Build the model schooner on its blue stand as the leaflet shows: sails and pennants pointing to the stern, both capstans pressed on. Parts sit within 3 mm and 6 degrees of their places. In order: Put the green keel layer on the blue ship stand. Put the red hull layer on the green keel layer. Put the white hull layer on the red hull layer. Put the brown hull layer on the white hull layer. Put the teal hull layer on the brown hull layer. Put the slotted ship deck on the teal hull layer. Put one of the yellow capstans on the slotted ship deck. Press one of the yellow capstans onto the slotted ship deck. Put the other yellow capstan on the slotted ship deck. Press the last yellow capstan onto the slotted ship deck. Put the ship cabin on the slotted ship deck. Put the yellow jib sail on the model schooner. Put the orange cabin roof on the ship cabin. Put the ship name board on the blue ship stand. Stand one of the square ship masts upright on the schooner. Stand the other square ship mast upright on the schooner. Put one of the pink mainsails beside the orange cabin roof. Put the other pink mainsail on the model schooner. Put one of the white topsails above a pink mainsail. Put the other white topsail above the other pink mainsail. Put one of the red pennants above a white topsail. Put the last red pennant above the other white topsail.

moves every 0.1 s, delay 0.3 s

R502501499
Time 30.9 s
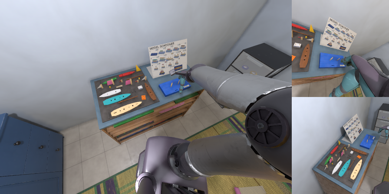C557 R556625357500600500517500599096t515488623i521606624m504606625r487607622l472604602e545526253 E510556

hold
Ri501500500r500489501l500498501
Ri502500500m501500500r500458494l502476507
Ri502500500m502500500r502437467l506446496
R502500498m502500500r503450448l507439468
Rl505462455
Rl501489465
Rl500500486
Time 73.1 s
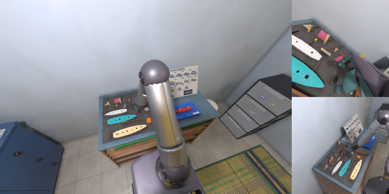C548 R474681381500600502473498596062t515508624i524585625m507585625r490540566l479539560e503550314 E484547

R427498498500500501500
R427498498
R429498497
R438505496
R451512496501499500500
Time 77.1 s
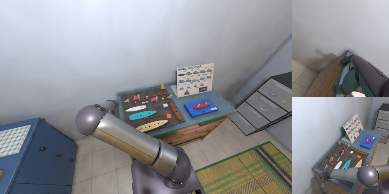C548 R428687381499600502473498596062t515508624i524585625m507585625r490540566l479539560e457575289 E484547

hold
hold
R505501499500496500500t500502500i500499500m500499500
R507501500500492500500t501510500i500495500m500496500r500500499l500500499
R512500501499486500500t500505500m500495500r500501500l500499500
R514498502499481500500t500509499i500495500m500495499l500500499
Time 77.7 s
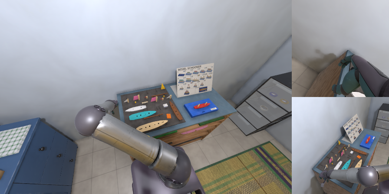C548 R428687381500600502473498596062t515508624i524585625m507585625r490540566l479539560e458575289 E484547

R515497502499477500500t501519497i499490499m499490498r500500498l500500498
R515495503500475501500t500498500i501500500m499500500r500500501l500500501
R515495503500474501500i500503500m500502501r500500501l500500501
R515494503500474501500
R516495503500474501500
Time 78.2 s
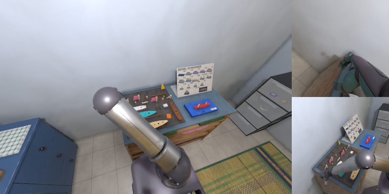C548 R432688381501600501453500588035t516525623i523575625m506576624r490540565l479539558e478564311 E484547

R516496503499474501500
R517497503499474501500
R517497503499475500500
R518497503499475500500
R517497503499475500500
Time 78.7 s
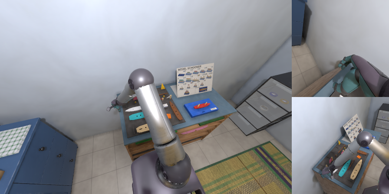C548 R438686382500600500425500566051t515514624i523580625m506580625r490541566l478539560e504564329 E484547

R517498503499474501500
R517498502499474501500
R517498502499474501500
R517498502499475500500
R517498502499475500500e515525514
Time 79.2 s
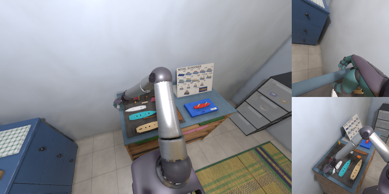C548 R443685384501600499408501540051t515514624i523580625m506580625r490541566l478539560e519568336 E484547

R517498503500475500500
R517498503500475500500
R516498502499474500500
R516498502499474500500
R516498502499474500500
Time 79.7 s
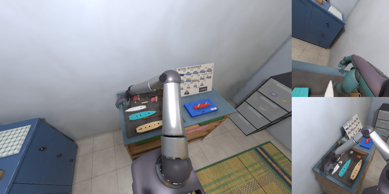C548 R450684385501600499400501502051t515514624i523580625m506580625r490541566l478539560e531577342 E484547

R517498502499475500500
R517498502499475500500
R516498502499475500500
R516498502499475499500
R516498501499474499500
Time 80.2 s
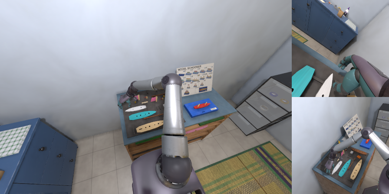C548 R456683386502600499405501468051t515514624i523580625m506580625r490541566l478539560e534583344 E484547

R516498501499474499500
R516498501500474500500
R516498502500475500500
R517498502499475500500
R516498501499475499500
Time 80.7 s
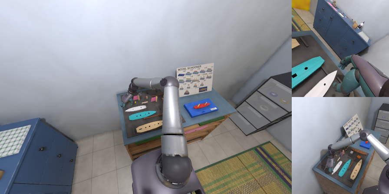C548 R462682387503600498422501437051t515514624i523580625m506580625r490541566l478539560e531589347 E484547

R517498501499475499500
R516498501500474499500
R516498501499474500500
R517498501499474500500
R517498500499475499500
